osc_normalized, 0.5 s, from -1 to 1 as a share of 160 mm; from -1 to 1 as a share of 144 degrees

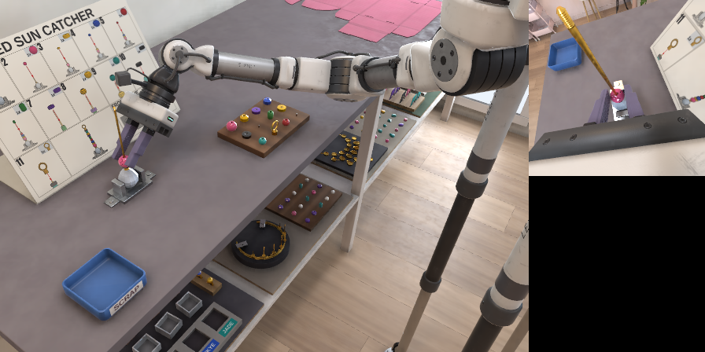R 824 -5 82, 33 66 -67, 89 -45 -1, 27. Camera 448 711 696, 10 -75 -65, -99 -16 3

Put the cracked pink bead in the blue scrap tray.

[0.000, 0.000, 0.072, 0.000, 0.000, 0.000, 1.00]
